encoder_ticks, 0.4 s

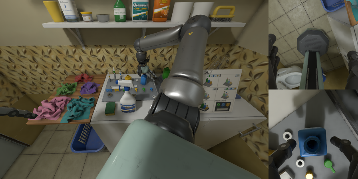R joints 4 117 -27 99 -67 4 -84, 349 -710 944, -1 -34 -94, -100 -1 1, 64, tips 0 -42 145, 23 102 129, 0 40 147, -23 103 129. L joints 143 10 -117 96 -69 50 -98, 485 29 1132, 0 0 -100, 0 -100 0, 126, tips 0 76 145, 23 -74 147, 0 -74 147, -23 -74 147. Torso joints 673. Base. Head -61 42. Camera 95 -76 1406, 36 -64 -68, -87 -49 0
2092,3384,1746,3176,1289,2090,1090,64,0,-42,145,23,102,129,0,40,147,-23,103,129,3673,2164,715,3138,1261,2616,935,126,0,76,145,23,-74,147,0,-74,147,-23,-74,147,673,0,0,2048,1359,2531

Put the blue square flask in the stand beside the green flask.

2096,3386,1743,3178,1290,2091,1090,61,0,-40,145,23,102,129,0,38,147,-23,103,129,3673,2164,715,3138,1261,2616,935,126,0,76,145,23,-74,147,0,-74,147,-23,-74,147,673,0,0,2048,1360,2531
